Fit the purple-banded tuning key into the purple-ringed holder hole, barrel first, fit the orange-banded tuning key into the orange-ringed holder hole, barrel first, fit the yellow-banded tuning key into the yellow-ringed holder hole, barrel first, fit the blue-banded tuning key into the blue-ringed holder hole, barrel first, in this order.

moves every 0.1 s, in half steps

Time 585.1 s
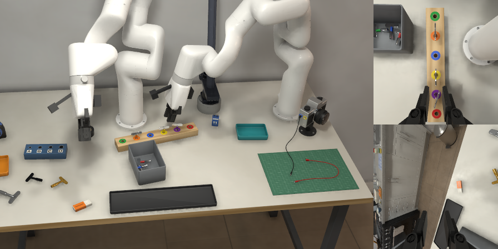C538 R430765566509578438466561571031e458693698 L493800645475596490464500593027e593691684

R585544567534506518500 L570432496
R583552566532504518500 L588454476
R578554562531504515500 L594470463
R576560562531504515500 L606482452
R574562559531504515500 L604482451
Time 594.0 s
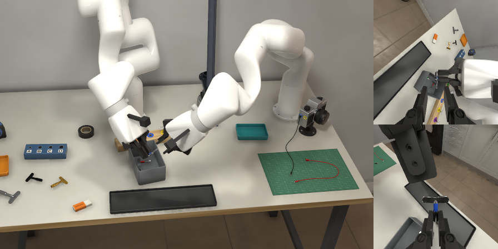C538 R475784570557571458440501420009e435690684 L491769563435575516438436545030e579717648

L500498500
hold
L498504501500500500486
L487510502
L476520505
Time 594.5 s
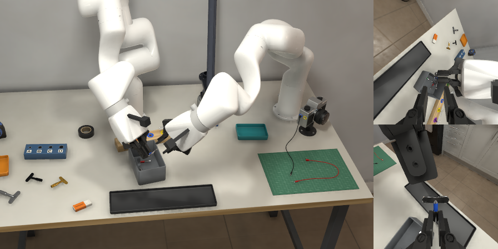C538 R475784570557571458440501420009e435691684 L490769563436575516437436545027e578717648

L466530509
L469530507
L477522506
L489512501498500499500
R500500500
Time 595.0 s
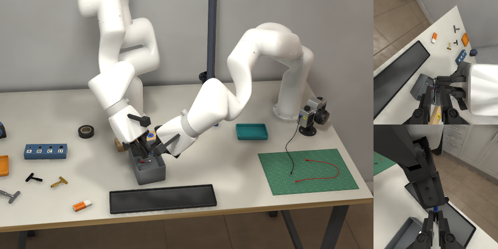C538 R475784570557571458440501420009e435691684 L483775565436575516437437545016e576721647

hold
hold
L502500499500500500484
hold
hold
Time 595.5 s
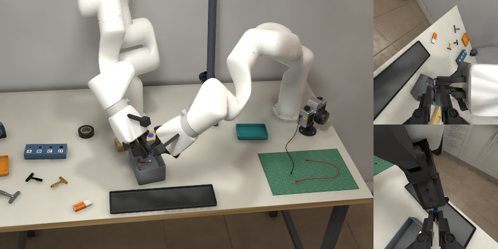C538 R475784570557571458440501420009e435690684 L483775565436575516437437546015e575721647

hold
hold
hold
L498498501
hold
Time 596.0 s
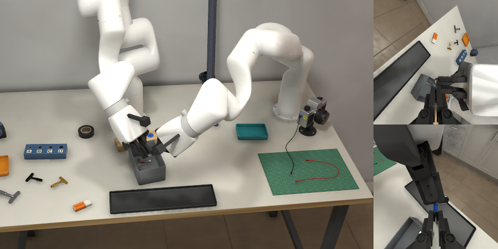C538 R475784570557571458440501420009e435691684 L484775565436575516437437546002e575721647

hold
hold
R502502501500498500511
hold
hold
hold
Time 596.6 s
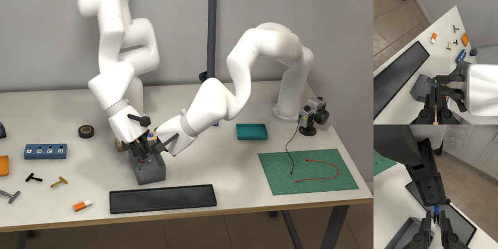C538 R475784570557571459441501419020e435691684 L483775565436575516438437546002e575721647

hold
hold
hold
hold
R492490506500500500510 L508488494
R481476513 L516478494500502500500
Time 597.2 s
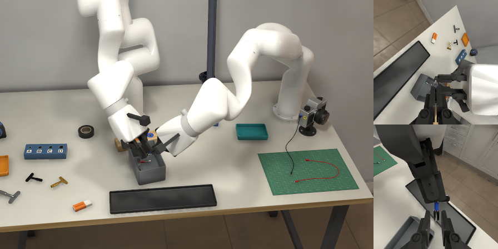C538 R474782571557571459441501419021e435691685 L484774564436575516438437546002e576721647

R465456521 L514482517493506496500
R453446526 L504500549488512490500
R438444513 L487522586483518487500
R433452495502500501500 L489532595480520484500
R438464478 L484536604478522483500
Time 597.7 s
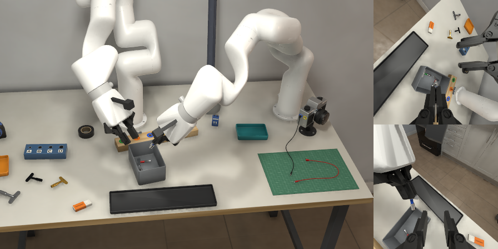C538 R461770573557571458441501420030e436695698 L484777580445582514439449561002e576710658

R450478473 L481538607478522481500e493460573
R472490481 L482536605478522481500
L484538606478522481500
L485536602478520483500
L483538601478520483500
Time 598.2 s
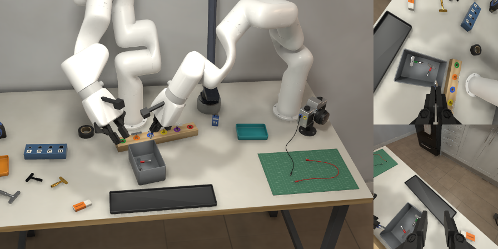C538 R455768570557571459441501419030e437693694 L480786607460591506447472580002e577702674

L482538603478522483500
L484536606478522483500
L485534602478520483500e495492551
L484538597480520484500
L486546581483516487500
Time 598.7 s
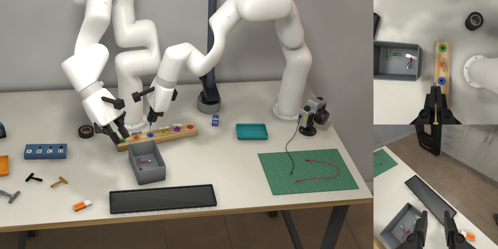C538 R456768570557571459441501419030e437693694 L476796633473596494461495592002e576699686

L492550554488510490500
L496550528493506494500
L497540512
L500522500
hold
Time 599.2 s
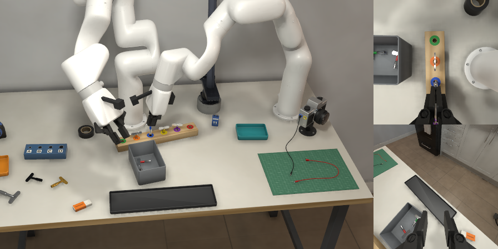C538 R456768570557571459441501419030e437693694 L475805638476597491464500593002e572701689

hold
L500500500
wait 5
L500504500
L498508499
L498512499
L498512499
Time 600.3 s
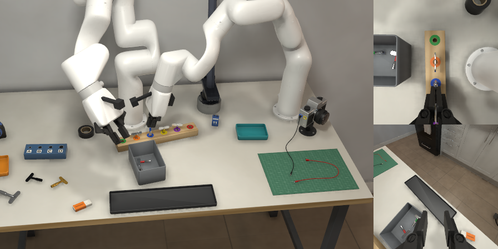C538 R456768570557571459441501419030e437693694 L475807638476597491464500593002e571702689

L500514500
L502518501
L502526501
L500524500
L500516500
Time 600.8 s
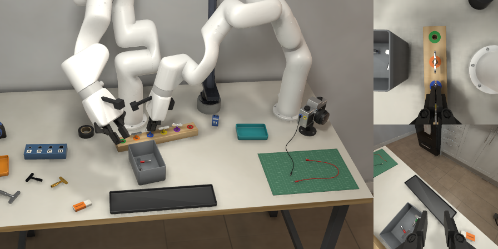C538 R456768570557571459441501419030e437693694 L475812638476597491464500593002e570703688

L500510500
L500506500
hold
hold
L500506500500500500510
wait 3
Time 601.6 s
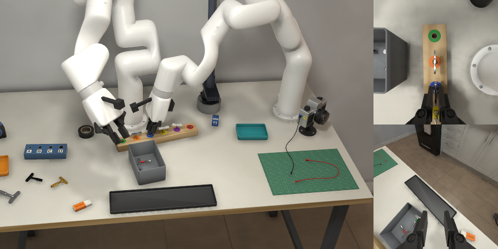C538 R456768570557571459441501419030e437693694 L475813638476597491464500593014e569704688

hold
hold
hold
hold
L508480502500500500514
L515460505
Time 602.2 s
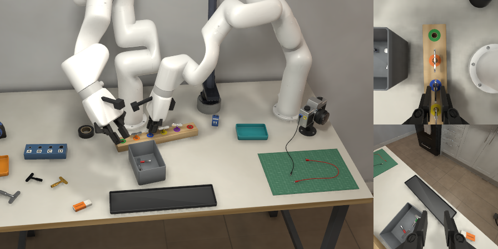C538 R456768570557571459441501419030e437693694 L476810638476597491464500593016e570703688

L527432502
L543424502500500500540
L554414499500500500540
L561420497501500498540
L552434494501500498540
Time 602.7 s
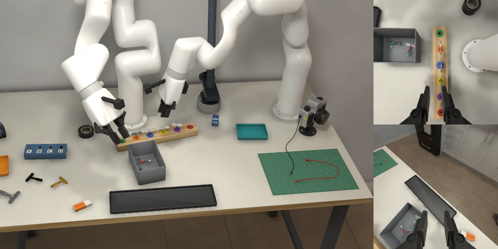C538 R456768570557571459441501419030e437693694 L488790638475596490464500593025e587693689

L534456498501500498539
L518482501
L506492500
hold
hold
